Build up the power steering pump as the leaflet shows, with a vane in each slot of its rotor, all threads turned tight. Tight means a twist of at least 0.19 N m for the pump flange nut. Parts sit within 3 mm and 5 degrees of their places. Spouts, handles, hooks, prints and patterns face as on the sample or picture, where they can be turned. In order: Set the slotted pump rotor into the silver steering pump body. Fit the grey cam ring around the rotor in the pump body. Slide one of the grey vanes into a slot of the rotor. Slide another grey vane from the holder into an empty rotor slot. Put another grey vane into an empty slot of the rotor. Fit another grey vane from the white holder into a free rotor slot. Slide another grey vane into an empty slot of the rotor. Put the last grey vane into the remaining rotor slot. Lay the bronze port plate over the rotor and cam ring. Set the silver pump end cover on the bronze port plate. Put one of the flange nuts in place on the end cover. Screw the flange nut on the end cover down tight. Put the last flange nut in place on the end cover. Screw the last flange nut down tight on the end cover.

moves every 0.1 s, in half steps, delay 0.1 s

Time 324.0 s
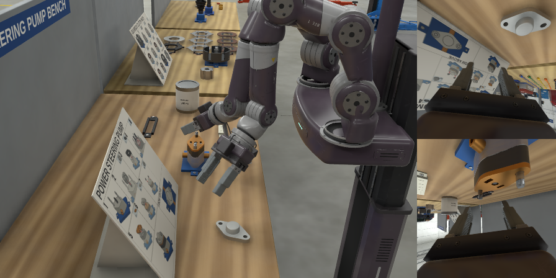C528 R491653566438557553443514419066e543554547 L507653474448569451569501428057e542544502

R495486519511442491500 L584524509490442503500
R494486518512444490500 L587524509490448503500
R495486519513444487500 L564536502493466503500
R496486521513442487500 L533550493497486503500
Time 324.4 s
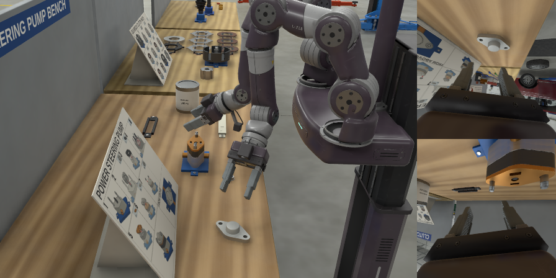C528 R490651570426559532479524405066e544550556 L522658475466565432590500456057e541551515

R498488523517442489500 L515544490500496500500
R499490521520444489500 L504528492
R501490523521446488500 L502512496
R501490527521450485500
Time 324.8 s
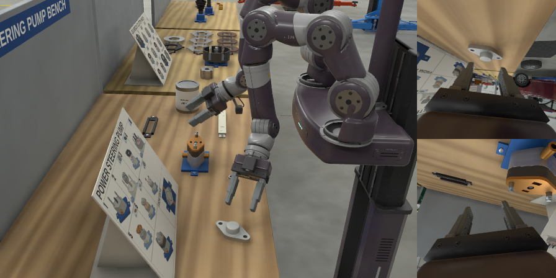C528 R489649575424565507523536410066e544544571 L524667474468564430591500459057e537561518

R505494535517464473500 L503498500
R507498543514482457500
R509500546511496447500
R509500546506504441500
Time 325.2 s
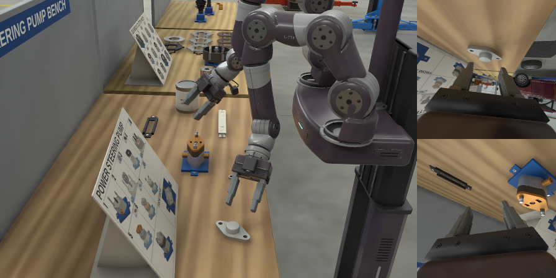C528 R490649584442581499552536422066e547537583 L524667474468564430591500459057e537561518

R513500544500506440500
R513500544499506442500
R514500548497506446500
R511500548496508454500
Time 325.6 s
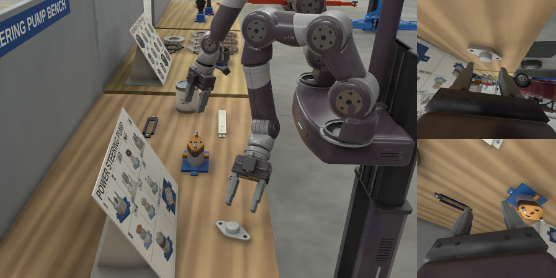C528 R493649594483598501560512421066e544535589 L524667474468564430591500459057e537561518

R505500537499508473500
R501500527500506490500
R502498512
R503498500500502500500
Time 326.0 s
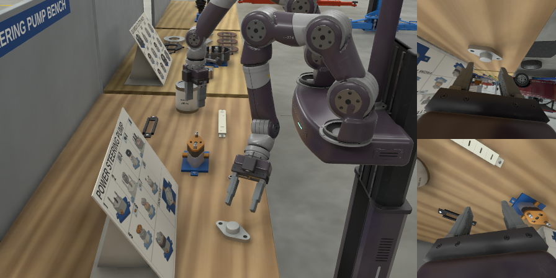C528 R494649602500600500557500418066e539539594 L524667474468564430591500459057e537561518

hold
hold
hold
hold
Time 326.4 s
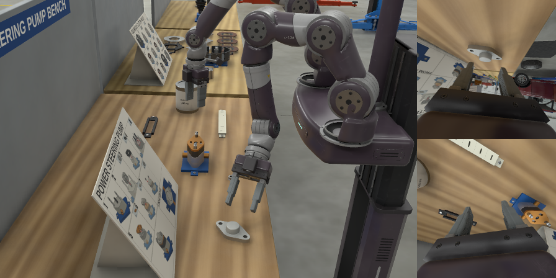C528 R494649602500600500557500418066e539539594 L524667474468564430591500459057e537561518

hold
R502496496
hold
R502498499
hold
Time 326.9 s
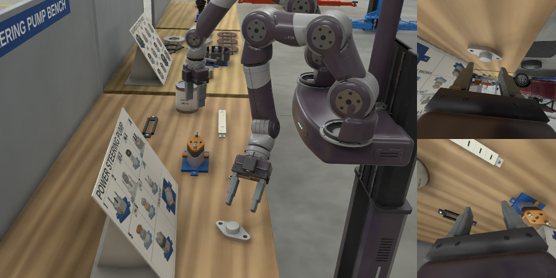C528 R494649602500600500557500418066e539539594 L524667474468564430591500459057e537561518

hold
R502498499 L495508491
L489518480
L482530468
L477536459
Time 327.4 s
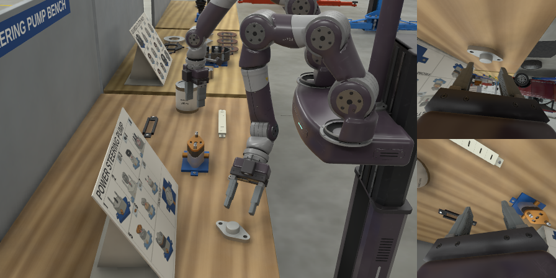C528 R493649602500600500557500418066e539539594 L523669472468564430591500459057e535563516

L484530464500500500500
L493520475
L498508488
hold
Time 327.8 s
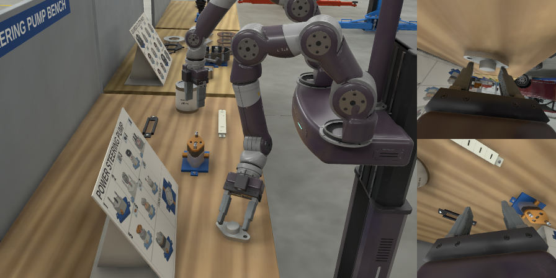C528 R493649602500600500557500418066e539539594 L519676464469564430591500459057e529570508

hold
L502498499500500500460
L502500499500500500460
L502500499500500500460
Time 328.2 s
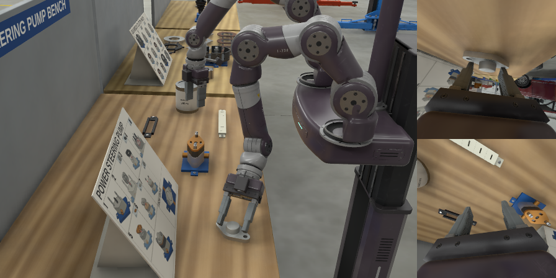C528 R493649602500600500557500418066e539539594 L519676464469564430591500459051e529570508

L502500499500500500490
L502500499500500500490
L502500499500500500490
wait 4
L502488499
L499476506
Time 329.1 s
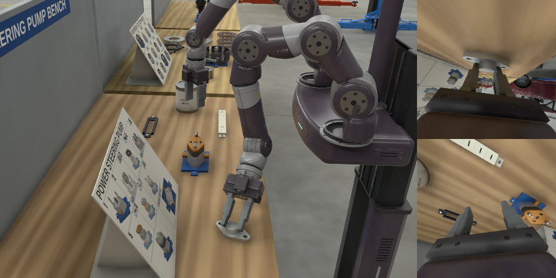C528 R493649602500600500557500418066e539539594 L519676464469564430591500459035e529570508

L493468529500504500500
L486466555500508500500
L478468580500518500500
L472468592500528500500
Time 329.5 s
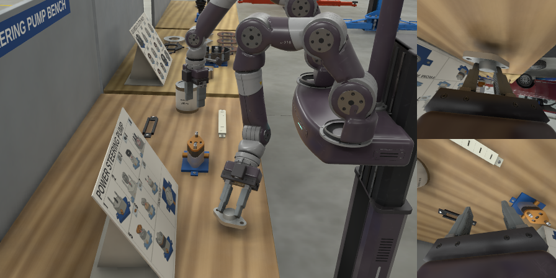C528 R493649602500600500557500418066e539539594 L516669473465565432589500455035e533564513

L469468598500534500500
L469468598500534500500
L470468599500534500500
L470468599500534500500
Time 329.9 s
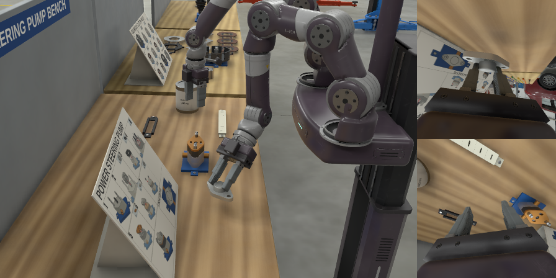C528 R493649602500600500557500418066e539539594 L509662495450564442575499434035e541557525

L470468599500536500500
L470468599501536502500
L470466599503534500500
L470466602502534499500
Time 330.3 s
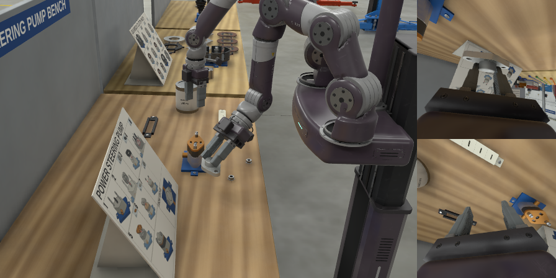C528 R493649602500600500557500418066e539539594 L503655517437564457556499417035e549551532

L471468601500536500500
L473468600501534502500
L473466600501532502500
L475470595500528500500
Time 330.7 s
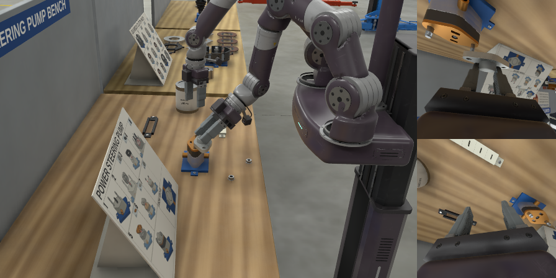C528 R493649602500600500557500418066e539539594 L496648539428564474534499406035e554547535

L481492575500518500500
L486514550
L495524525
L499524506
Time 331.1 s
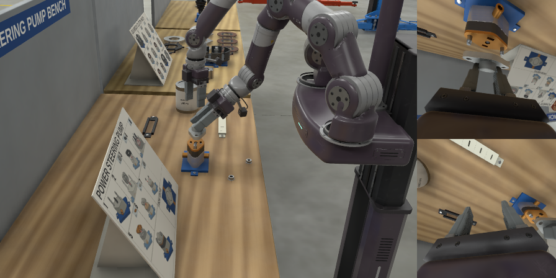C528 R493649602500600500557500418066e539539594 L492648554426564481524499403035e555548539

L502514496
hold
hold
hold
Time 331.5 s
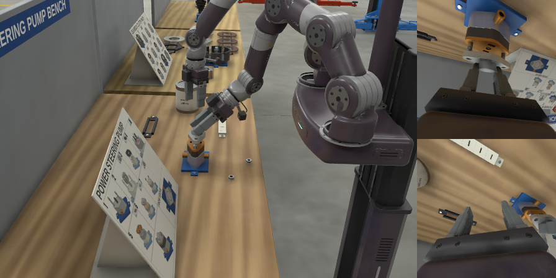C528 R493649602500600500557500418066e539539594 L492651554426564482523499403035e554551541

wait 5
L500500497
L499504498
L498508501502500499500
L498510501
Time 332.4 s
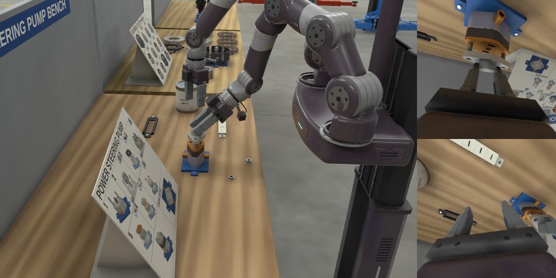C528 R493649602500600500557500418066e539539594 L492652554426564481523499403035e553552541

L502508499
L503508497501500502500
L503508497
L502508499
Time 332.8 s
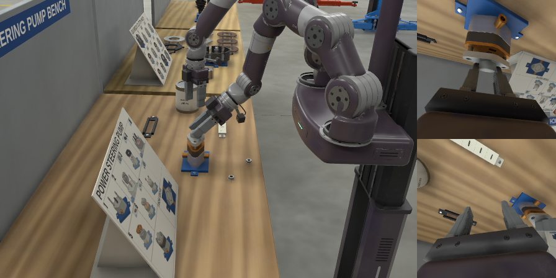C528 R493649602500600500557500418066e539539594 L491654554426565482524500403035e552554542

L502510499
L502510496
L502508496
hold
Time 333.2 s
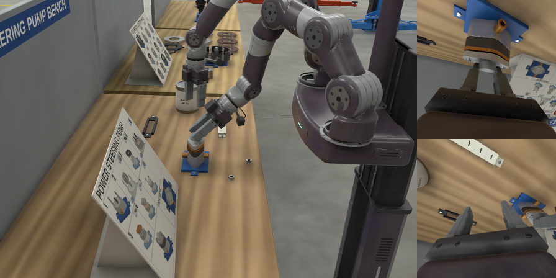C528 R493649602500600500557500418066e539539594 L491656554426565482523500403035e552556542

L503502497
hold
hold
R502488499
R503476497
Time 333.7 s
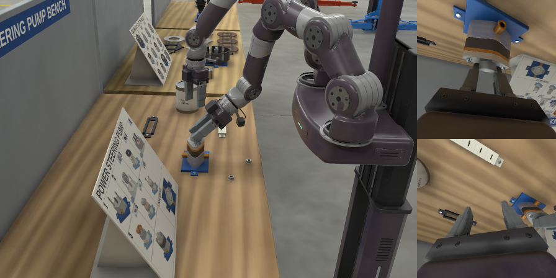C528 R493649602500600500557500418066e539539594 L491657554426564482524500403035e552556543

R503460497
R503450497
R502456499
R502470499
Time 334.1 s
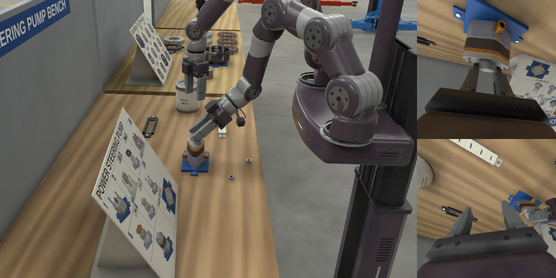C528 R494641602500600500557500418066e543535593 L491657554426564482523500403035e552556543

R500484497
hold
hold
R503498497
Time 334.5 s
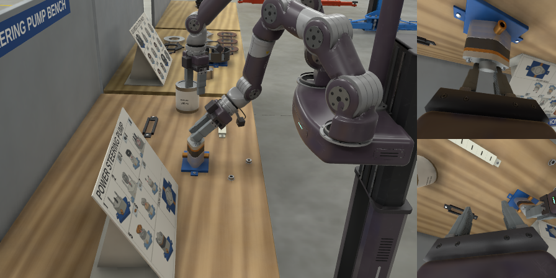C528 R493637602500600500557500418066e544533593 L491657554426564482523500403035e552556543

hold
hold
R503498497
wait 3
R503496497500494500500
R502492499500478500500
R502488499501458502500
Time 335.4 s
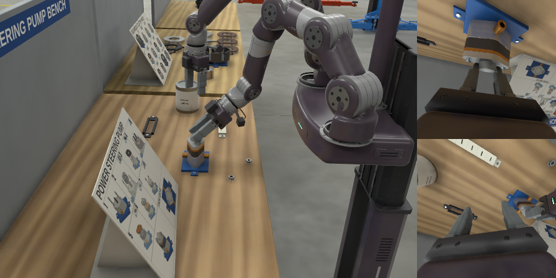C528 R494637602500600500558500419066e545533593 L491657554426564482524500403035e552556543

R502482499501440502500
R502478499502428499500
R500478500502424499500
R503480500500426500500
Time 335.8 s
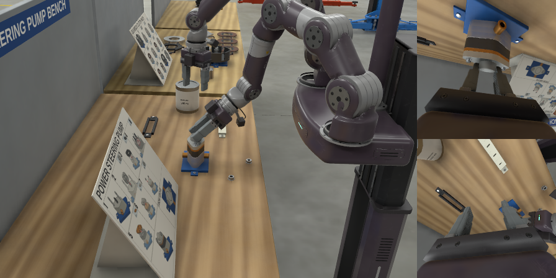C528 R494634602500600500587500450066e546532593 L491657554426564482524500403035e552556543

R503482500501438502500
R502486499501454502500
R500490497500474500500
hold
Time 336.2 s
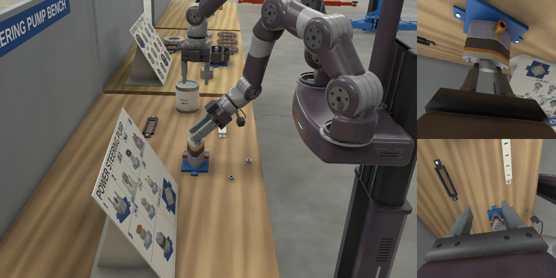C528 R494631603500600500600500495066e548531593 L491657554426564482524500403035e552556543

hold
hold
R503498497500504500500
R503498497500516500500
R502498499500536500500
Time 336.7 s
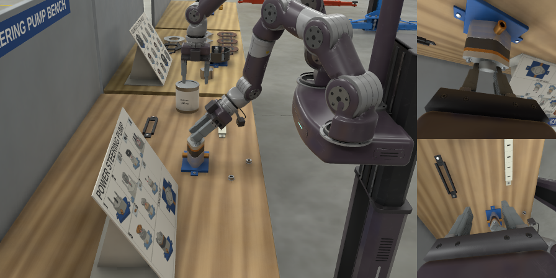C528 R493630603500600500600500498066e548531593 L491657554426564482524500403035e552556543

R502498499500554500500
R503498497500568500500
R503498497500578500500
R500498497500578500500
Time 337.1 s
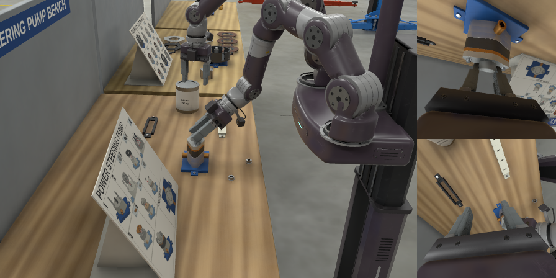C528 R494630603500600500592500461066e548530593 L491657554426564482524500403035e552556543

R500498497500574500500
R503498497500560500500
R503498497500542500500
R502498499500522500500
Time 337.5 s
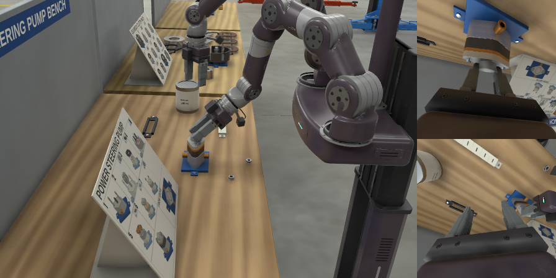C528 R494630603500600500558500419066e548531592 L491657554426564482524500403035e552556543

hold
hold
hold
R503498497500502500500
R503498497500512500500
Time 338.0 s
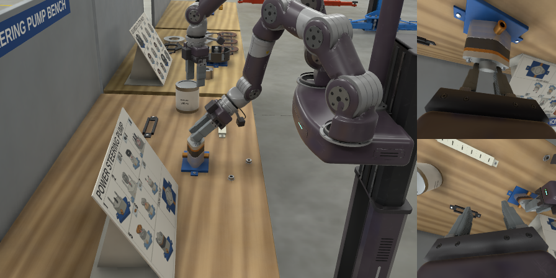C528 R494630603500600500550500413066e548531593 L491657554426564482524500403035e552556543

R502498496498528501500
R502498496498548501500
R502498499500566500500
R502498499500576500500
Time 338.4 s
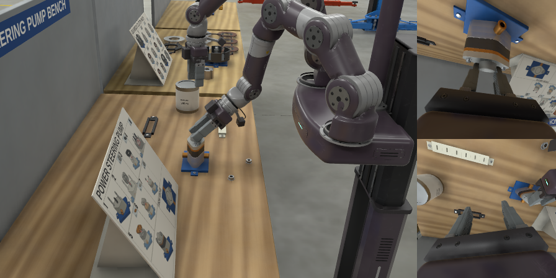C528 R494630603500600500530500405066e548530593 L491657554426564482524500403035e552556543

R502498496500580500500
R503498497500574500500
R502498499500564500500
R502498499500546500500
